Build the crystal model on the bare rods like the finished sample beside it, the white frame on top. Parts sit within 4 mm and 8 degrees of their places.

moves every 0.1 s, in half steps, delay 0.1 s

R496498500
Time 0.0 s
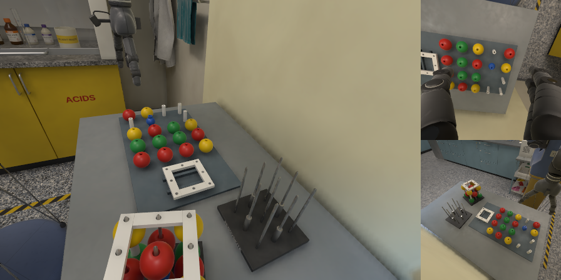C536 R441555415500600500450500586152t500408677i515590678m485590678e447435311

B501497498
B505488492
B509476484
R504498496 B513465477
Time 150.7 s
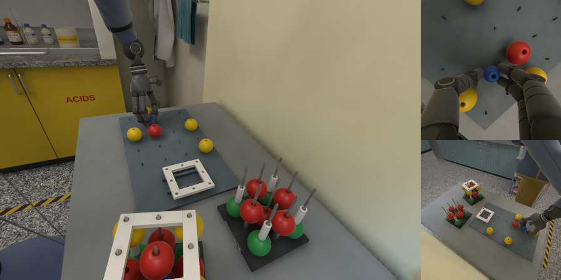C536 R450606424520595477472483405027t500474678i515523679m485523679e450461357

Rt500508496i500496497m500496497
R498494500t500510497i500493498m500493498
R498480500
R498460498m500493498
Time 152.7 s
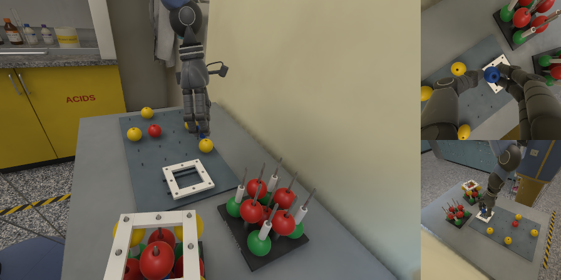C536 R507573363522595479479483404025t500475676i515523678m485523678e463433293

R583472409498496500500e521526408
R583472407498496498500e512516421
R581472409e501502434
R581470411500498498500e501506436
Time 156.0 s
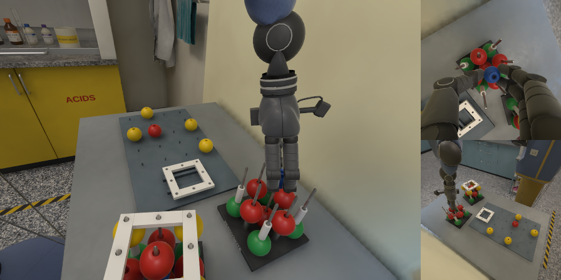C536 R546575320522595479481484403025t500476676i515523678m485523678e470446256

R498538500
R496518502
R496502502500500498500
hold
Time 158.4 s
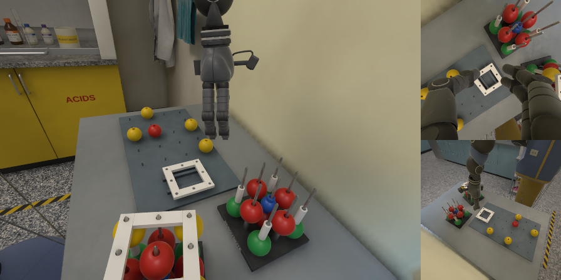C536 R515563351516598486482489402045t500466677i515533678m485533678e469442266

R409528589507500508500
R411538587507500508500
R412546585507500508500e517536557
R414550583507500508500e515538559
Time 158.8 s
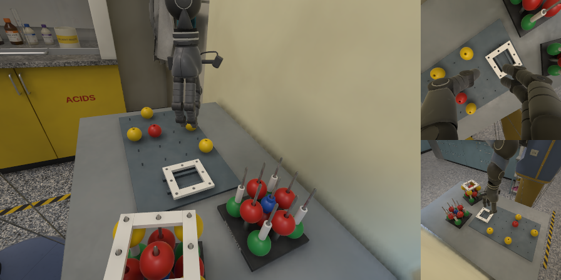C536 R494569372510599491482493402045t500466677i515533678m485533678e471445278

R416552583507502508500e515544559
R416556581507502508500e513548563
R416554581507500508500
R418552579507500508500
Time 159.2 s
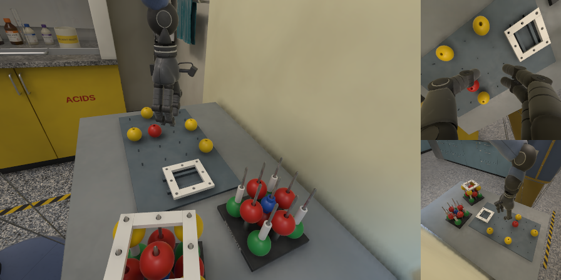C536 R477580389505600495481496402045t500466677i515533678m485533678e473453293

R425548570506500506500
R442536555506500504500
R459524537504500504500
R477512520
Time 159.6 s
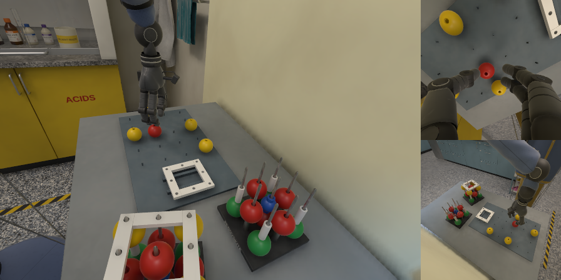C536 R462590404501600499481499402045t500466677i515533678m485533678e474462305

R489506511502500502500
hold
R496498502
hold
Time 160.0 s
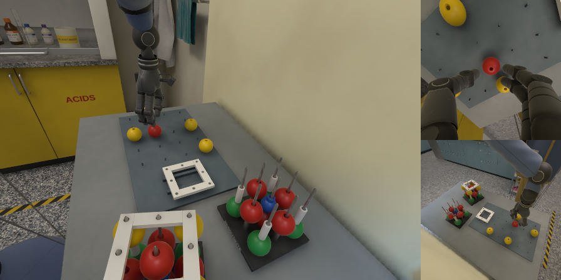C536 R459593407500600500481500402045t500466677i515533678m485533678e475464308

hold
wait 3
R500498500
hold
hold
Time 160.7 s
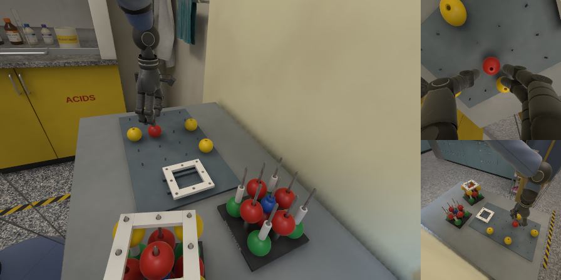C536 R459593407500600500481500402045t500466677i515533678m485533678e475464307

hold
R498516502t500494500i500506500m500506500
R498534502500500498500e503520512
R498548500t500495500
R498550500
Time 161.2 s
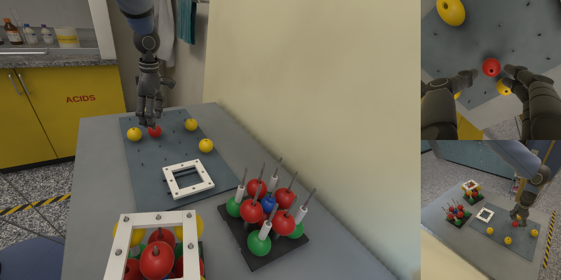C536 R459596407500600500481500402053t500462677i515537678m485537678e475466308

R498542500
R498528500
R496514500
hold
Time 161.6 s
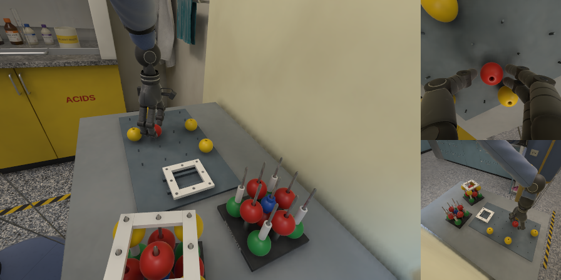C536 R459605407500600500481500402056t500460677i515539678m485539678e476472310

hold
hold
Rt500508500i500491500m500491500
Rt500512500i500488500m500488500
Rt500512500i500488500m500488500
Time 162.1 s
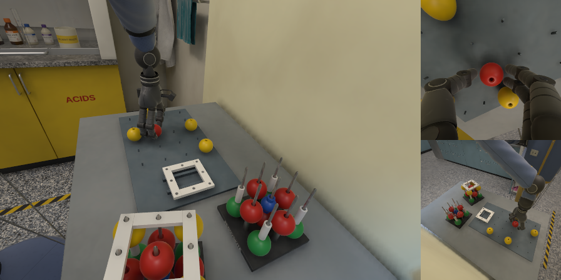C536 R459606407500600500481500402053t500461677i515537678m485537678e476472310

R498498500t500501499i500499499m500499499
Rt500505498i500498498m500497498
Rt500509496i500495497m500494497
R498488502t500509497
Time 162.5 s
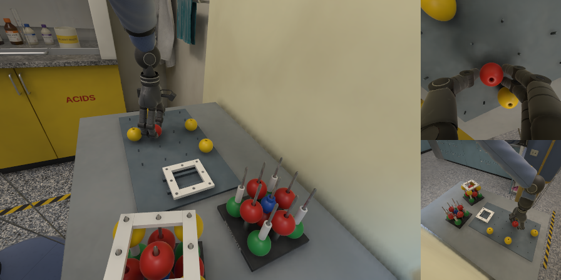C536 R459606406500600500481500402044t500466677i515532679m485532679e476472310

R498466502t500510498i500493499m500492499
R504438494
R515414481e493446464
R539410459500502500500m500491498e495444442
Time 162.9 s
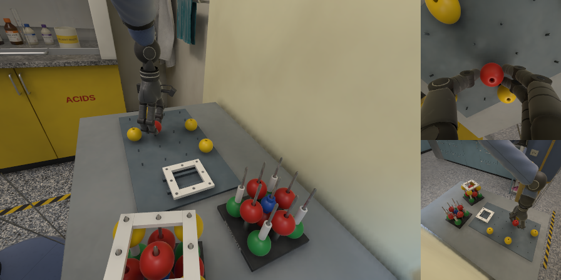C536 R459600406500600500481500402042t500467676i515532678m485532678e476468308

R565424435500504500500e502456418
R584444415498506502500e506472403
R593454408498506502500e504478401
R593458408e501482406
